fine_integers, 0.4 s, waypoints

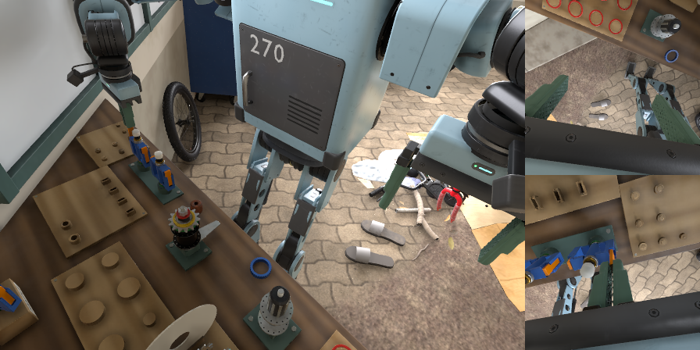R 302 -309 961, 1 0 -100, -16 -99 0, 4. L 307 380 1149, 0 0 -100, 0 -100 0, 110. Base. Camera 626 336 1427, -60 -40 -69, -62 78 8
30222,-30948,96129,31280,-2585,93,400,30667,38022,114885,31414,24,10,11000,0,0,0

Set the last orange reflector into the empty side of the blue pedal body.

30258,-30860,94335,31273,-2498,84,0,30664,38028,114883,31414,24,8,11000,15,-6,0
